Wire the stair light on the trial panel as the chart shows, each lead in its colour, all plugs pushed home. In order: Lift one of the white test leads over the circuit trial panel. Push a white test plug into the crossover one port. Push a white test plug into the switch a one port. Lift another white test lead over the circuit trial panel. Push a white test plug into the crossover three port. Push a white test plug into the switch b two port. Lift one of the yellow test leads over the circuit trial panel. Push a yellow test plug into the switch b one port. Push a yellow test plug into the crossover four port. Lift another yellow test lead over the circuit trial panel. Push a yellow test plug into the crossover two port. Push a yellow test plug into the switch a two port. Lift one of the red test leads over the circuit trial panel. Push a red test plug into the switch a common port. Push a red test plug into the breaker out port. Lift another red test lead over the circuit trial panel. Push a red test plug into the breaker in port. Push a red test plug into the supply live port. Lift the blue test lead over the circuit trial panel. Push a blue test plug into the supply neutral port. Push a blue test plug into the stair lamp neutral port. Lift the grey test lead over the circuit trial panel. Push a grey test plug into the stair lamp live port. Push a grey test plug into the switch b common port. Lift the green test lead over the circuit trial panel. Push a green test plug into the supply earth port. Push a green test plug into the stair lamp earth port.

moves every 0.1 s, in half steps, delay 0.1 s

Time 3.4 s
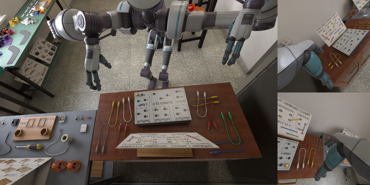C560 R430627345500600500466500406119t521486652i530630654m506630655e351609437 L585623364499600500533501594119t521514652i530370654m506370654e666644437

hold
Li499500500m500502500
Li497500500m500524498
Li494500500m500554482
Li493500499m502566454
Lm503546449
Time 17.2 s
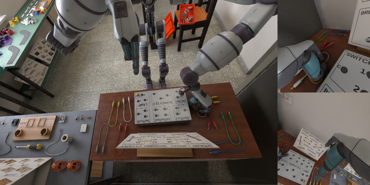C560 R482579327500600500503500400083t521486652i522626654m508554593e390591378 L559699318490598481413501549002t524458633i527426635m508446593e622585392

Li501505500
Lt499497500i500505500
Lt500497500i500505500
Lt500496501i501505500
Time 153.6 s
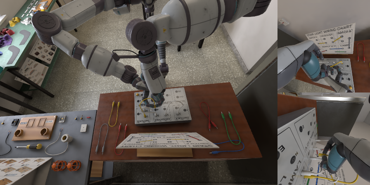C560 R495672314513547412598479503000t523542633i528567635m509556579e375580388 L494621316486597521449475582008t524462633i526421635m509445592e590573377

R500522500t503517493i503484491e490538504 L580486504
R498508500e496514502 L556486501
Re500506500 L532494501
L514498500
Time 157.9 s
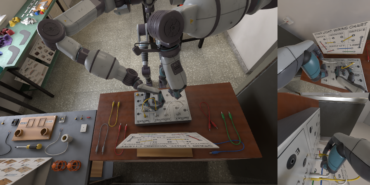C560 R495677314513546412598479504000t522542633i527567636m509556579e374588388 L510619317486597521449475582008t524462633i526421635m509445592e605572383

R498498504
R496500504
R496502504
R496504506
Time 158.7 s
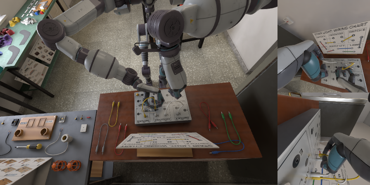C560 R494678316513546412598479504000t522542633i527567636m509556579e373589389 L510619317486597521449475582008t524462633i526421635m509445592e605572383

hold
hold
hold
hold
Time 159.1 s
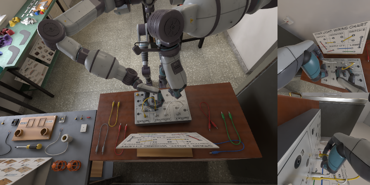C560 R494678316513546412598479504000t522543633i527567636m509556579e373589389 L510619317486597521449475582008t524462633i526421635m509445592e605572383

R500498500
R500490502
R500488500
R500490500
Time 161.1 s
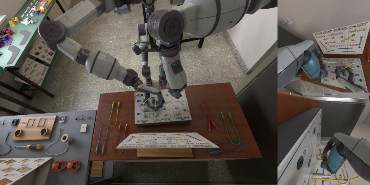C560 R495679315513546412598479504000t522543633i527567636m509556579e374590388 L510619317486597521449475582008t524462633i526421635m509445592e605572383

R500504498
hold
hold
R498506498500500496500
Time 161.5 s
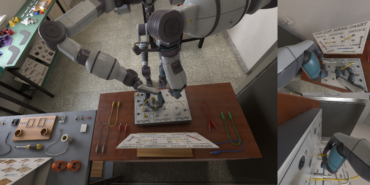C560 R495680315513546412598479504000t522543633i527567636m509556579e374591388 L510619317486597521449475582008t524462633i526421635m509445592e605572383

R496508498500500492500
R496514498500506492500
R496518498500512494500
R498520496500522494500
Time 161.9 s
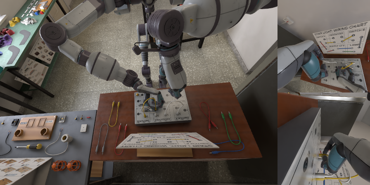C560 R495680315513546412597475501000t521543633i527568636m509556579e373594389 L510618317486597521449475582008t524462633i526421635m509445592e605572383

R498520496500526496500e516532488
R498522498500510498500e496544504
R494522498500490498500e476542519
R494524498498478498500
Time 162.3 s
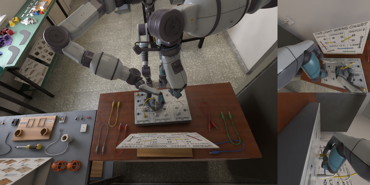C560 R494682315505546411596472492000t520544632i527568636m509556579e374598388 L510619317486597521449475582008t524462633i526421635m509445592e605572383

R494518496498478500500
R496518496500486502500
hold
R498516496500498500500
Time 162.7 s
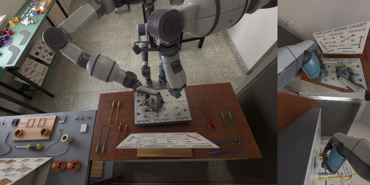C560 R494682315516545412596472503000t520544632i527568636m509556579e369601391 L510618318486597521449475582008t524462633i526421635m509445592e605572383

hold
hold
R500508498t505512496i503486493
R500500500t502504499i501495498
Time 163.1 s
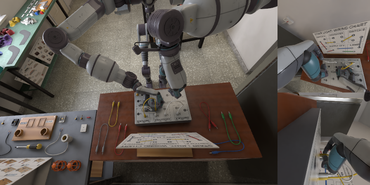C560 R494682315517545412596472504000t520544632i527568636m509556579e369602392 L510618317486597521449475582008t524462633i526421635m509445592e605572383

R500498500t500500499i500500499
R500498504t500500499i500500499
R495488524t500500499i500500499
R489476548t500500499i500501500
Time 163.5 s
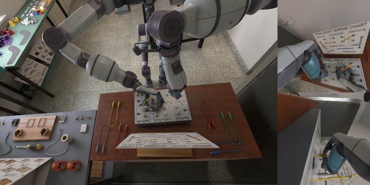C560 R494682316517545412596472504001t520542632i527570636m509556579e369601392 L510619317486597521449475582008t524462633i526421635m509445592e605572383

R475460563504500500500t500497500i500503500
R459454563510500502500t501494501i499508500m500499504
R435468535522500504500t503495501i499508499m500498508
R416490498534500505500m500498509
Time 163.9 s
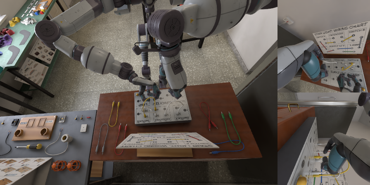C560 R488674328516549414596473502006t521538632i527575636m509555581e361594398 L510618317486597521449475582008t524462633i526421635m509445592e605572383

R405504474540502507500t503500501m500500509
R405508468540502507500t502501501
R409506468540502507500m500501504
R409506470542500507500t500501500
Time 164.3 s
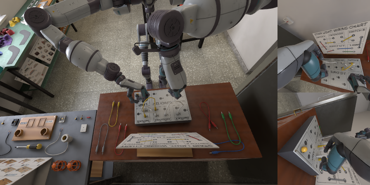C560 R469675324513570430597477495009t524538633i526579635m509554591e353583409 L510619317486597521449475582008t524462633i526421635m509445592e605572383

R409504470542500507500
R407506468542502507500e502464508
R407508466540502509500e496490508
R407510466540502511500e492520504
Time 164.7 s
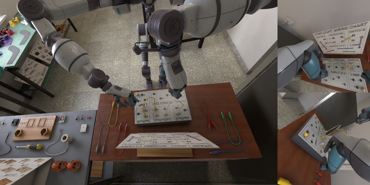C560 R451677319510587452598483490008t524538633i526579635m509555592e352574413 L510618317486597521449475582008t524462633i526421635m509445592e605572383

R407510468540502509500e492536500 Le500502500
R405512466542502509500e496546494 Le500504500
R405512466540502509500e504550484
R409520468540502509500e511560476
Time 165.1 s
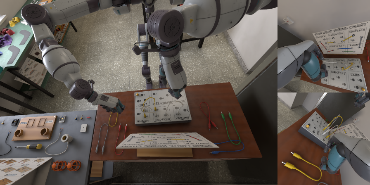C560 R431679314505597478599492486008t524538633i526579635m509555592e349581413 L510618317486597521449475582008t524462633i526421635m509445592e605572383

R423546472534502507500e519562468
R440572479526502505500e527552463
R466570485514502504500
R488556494
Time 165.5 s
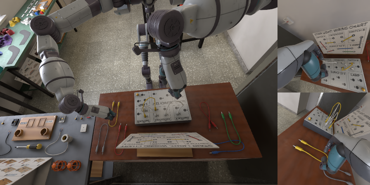C560 R416690310501600499599498484008t524538633i526579635m509555592e353592408 L510618317486597521449475582008t524462633i526421635m509445592e605572383

R500532500500500502500
hold
hold
R500502502
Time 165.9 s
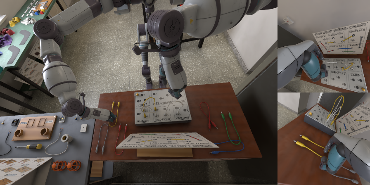C560 R416695310500600500599499484008t524538633i526579635m509555592e355596405 L510618317486597521449475582008t524462633i526421635m509445592e605572383

hold
hold
R500502500
R500506498
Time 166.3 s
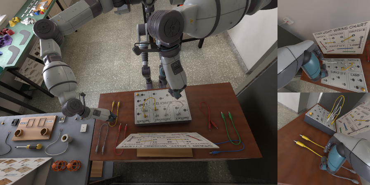C560 R416696310500600499599500484008t524538633i526579635m509555592e355596406 L510619317486597521449475582008t524462633i526421635m509445592e605572383

R500512498500498500500
R500514498
R502512500500498502500
R500510498
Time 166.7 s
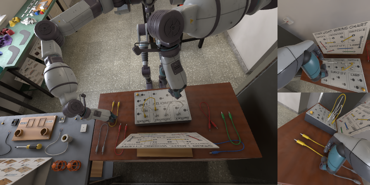C560 R416698309500600500599500485008t524538633i526579635m509555592e355598405 L510619317486597521449475582008t524462633i526421635m509445592e605572383

R500510500
R500512500
R500512500
R500514500
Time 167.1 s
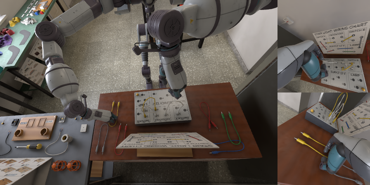C560 R416700309499600499599500485008t524538633i526578635m509555592e356599404 L510619317486597521449475582008t524462633i526421635m509445592e605572383

R500500500i500500501
R498498500
hold
hold
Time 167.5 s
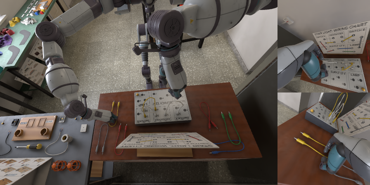C560 R416700309499600499599500485008t524538633i526578635m509555592e356599404 L510619317486597521449475582008t524462633i526421635m509445592e605572383

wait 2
Rt500502500i500498500
Rt500504500i500495500
Rt500504500
Rt500504500i500496500
Ri500496500
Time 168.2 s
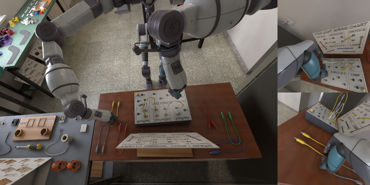C560 R416700309499600499599501485003t524541633i527574635m509555592e356599404 L510619317486597521449475582008t524462633i526421635m509445592e605572383

Rt500503500i500496500
Rt500503500i500496500
Rt500504500i500496500
Rt500504500i500496500
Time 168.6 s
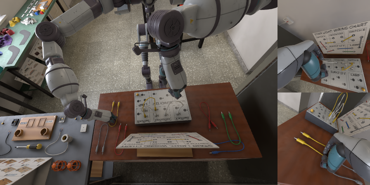C560 R416700309499600499599501485000t524545633i527570635m509555592e356599404 L510619317486597521449475582008t524462633i526421635m509445592e605572383

Rt500504500
R500502500t500504500i500498500
Rt500504500i500496500
Rt500505500
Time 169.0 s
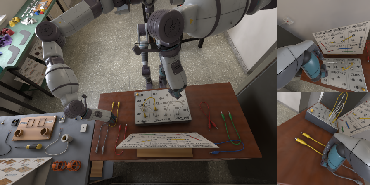C560 R416700309499600499599501485000t524549634i528566635m509555592e356599404 L510619317486597521449475582008t524462633i526421635m509445592e605572383

Rt500501499i500499500
Rt501508495i501493496m500500498
R500502500t502514492i503487492m500499496 L498502500500502498500t500503500i500497500
R500494500t503518489i504484489 L492506504498504490500t500506500i499494500
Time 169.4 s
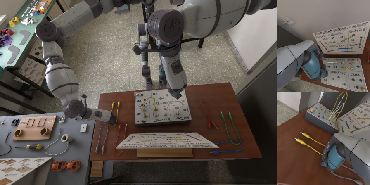C560 R416700309499600499599500485000t524549634i528566636m509555591e356599404 L510619317486597521449475582008t524462633i526421635m509445592e605572383

R500482502m500500496 L484512510496508480500t500510501i499491500
R502468506m500500496 L474518513495512472500t500510501i499490500
R504458512m500500496 L470522517495516466500t500508501i499493500e442468483
R506448516m500500496 L468526517495518464500t500504499
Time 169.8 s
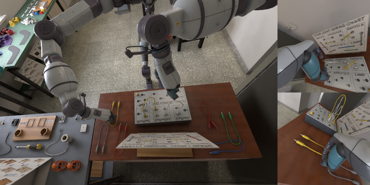C560 R417695310499600499599501485000t524549634i528565636m509554586e355597405 L507622319502598519452484586024t524473634i525410635m509445592e599570381

R508438518m500500496e484466522 L472524517495516464500e430436494
R509432524m500500496e481464524 L474526517495516464500e422422498
R513420528m500500497e479460530 L474520517493516464500e420428500
R515410536m500501497e477460535 L474524519495518466500e416438502
